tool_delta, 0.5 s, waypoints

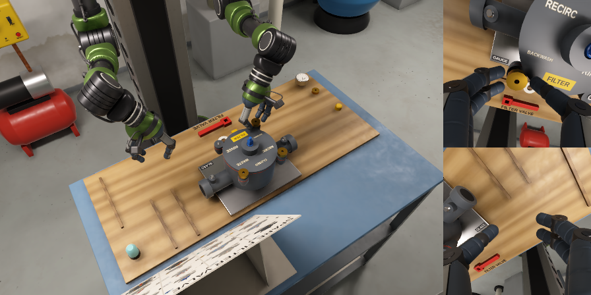R -215 714 532, 0 100 -1, -100 0 2, 50, tips 0 -34 146, 12 33 147, -12 33 146. L 66 746 672, 0 100 0, -72 0 -70, 32, tips 0 26 145, 12 -24 146, -12 -24 146. Base. Camera 903, -4 79 61, 100 5 0

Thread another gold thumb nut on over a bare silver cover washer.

R500500500500500500501t500500500i500500500m500500500 L487459498500500500501t500500500i500499500m500499500 B500500500
